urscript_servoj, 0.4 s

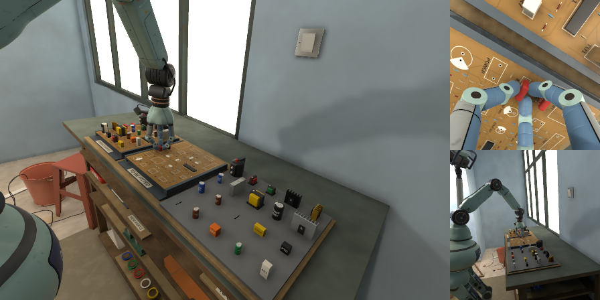R joints -27 42 96 -3 38 29, 452 244 855, -4 1 -100, 100 0 -4, 11, tips 0 -15 147, 10 7 146, -11 7 146. Torso joints 291. Base. Camera 64 -404 1197, 69 59 -42, 68 -73 9
servoj([-0.4648, 0.7290, 1.6690, -0.0497, 0.6672, 0.5047])
rq_move(235)
set_thumb([0.000, -0.015, 0.147])
set_index([0.010, 0.007, 0.146])
set_middle([-0.011, 0.007, 0.146])
set_torso([0.291])
set_base([0.000, 0.000, 0.0000])

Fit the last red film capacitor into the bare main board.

servoj([-0.4646, 0.7347, 1.6688, -0.0505, 0.6612, 0.5050])
rq_move(238)
set_thumb([0.000, -0.016, 0.147])
set_index([0.011, 0.007, 0.146])
set_base([0.000, 0.000, 0.0001])
